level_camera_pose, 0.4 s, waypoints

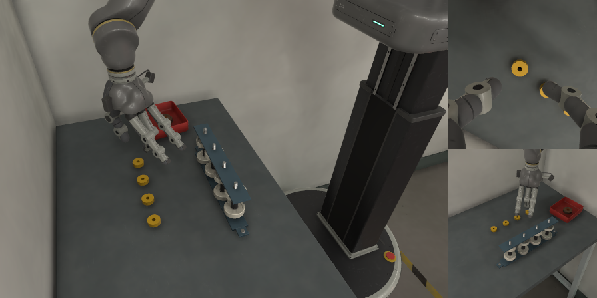R -215 539 687, 1 100 0, 86 -1 -52, 51, tips 0 -38 176, 30 125 157, 0 36 178, -30 124 157. Base. Camera 629, 2 63 77, 100 -2 0
R446635422501600500586499448051t500500500i500500500m500500500r500500500 B500500500

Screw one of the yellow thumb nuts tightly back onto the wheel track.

R446645422500600500585500447051i500499501r500501500 B501500500
